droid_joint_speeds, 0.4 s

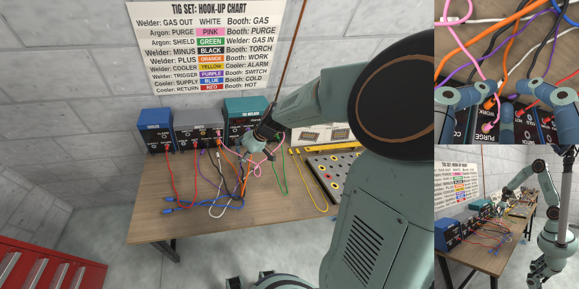R joints 5 13 114 30 35 -123, 476 31 165, 25 26 -93, -12 96 24, 27, tips 0 -21 147, 19 11 147, -19 11 147. Torso joints 283. Base. Head -8 46. Camera 52 199 685, 69 -10 -72, -14 -99 0

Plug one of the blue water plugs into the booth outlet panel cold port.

[-0.49, -0.07, 0.12, -0.18, -0.01, -0.38, 0.81, 0.000, 0.000, 0.000, 0.000, 0.000, 0.000, 0.000, 0.000, 0.000, 0.000, 0.000, 0.000, 0.000, 0.00, 0.00]
